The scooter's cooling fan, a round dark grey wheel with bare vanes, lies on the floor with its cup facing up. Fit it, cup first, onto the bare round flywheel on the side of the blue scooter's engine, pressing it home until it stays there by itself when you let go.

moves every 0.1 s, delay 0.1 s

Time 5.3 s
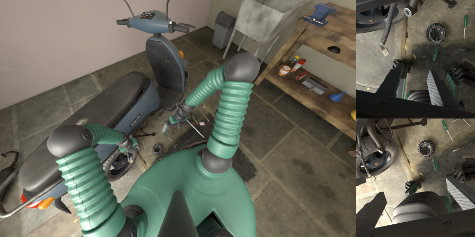C563 R487692333454588487579547540110e553565323 L424727304500600499588500548045e426584276

R506475515493506517500 L521513522501504500500
R506475514493506517500 L521513522501504500500
R506474514494506518500 L520513523501505500500
R507474515494506518500 L520512523501505500500
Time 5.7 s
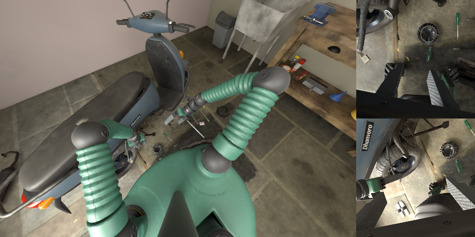C563 R490681340432572485567569528110e577574317 L432733314500600500591500542045e432592282

R507474515494506517500 L521512523501504500500
R507474515493505517500 L521513523500504500500
R507474515493505518500 L520513523500504500500
R507473515493506518500 L520513523501504500500
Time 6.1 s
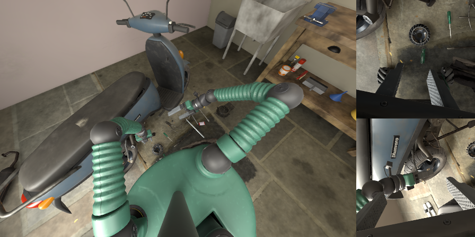C563 R493672346418555485552584517110e590585312 L440738323500600499593500537045e438601286

R507473515494506517500 L520512523501504500500
R507475514494505516500 L519511520501504500500
R506478512495505514500 L517510518501503500500e508522504
R505483509496504511500 L513507514501502500500e504517502
